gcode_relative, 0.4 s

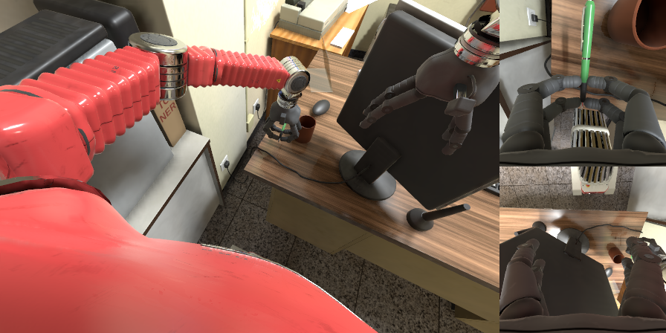R 453 -128 366, 0 0 -100, 0 100 0, 126, tips 18 -74 147, 18 74 147, -18 74 147, -18 -74 147. L 558 135 80, -7 -1 -100, 13 -99 0, 6, tips 18 13 130, 18 -10 130, -18 -10 130, -18 10 130. Camera 76 28 690, 46 22 -86, 42 -91 0

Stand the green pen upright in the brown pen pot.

T2 G91 G1 X4.3 Y-14.6 Z32.0 A-1.8 B11.2 C19.3 S2.6
